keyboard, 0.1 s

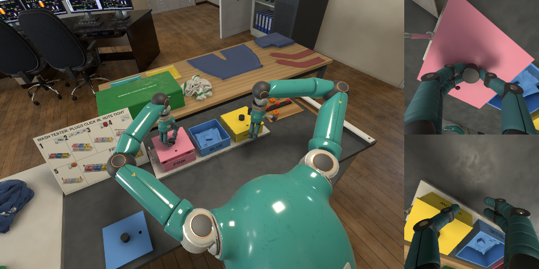R 194 707 688, 0 100 -1, -46 -1 -89, 44, tips 0 -31 145, 12 30 147, -12 30 146. L -212 719 680, 0 100 0, 56 0 83, 22, tips 0 20 145, 12 -19 147, -12 -19 146. Base. Camera 850, -6 71 70, 100 9 0

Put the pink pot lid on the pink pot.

L> f4 x15
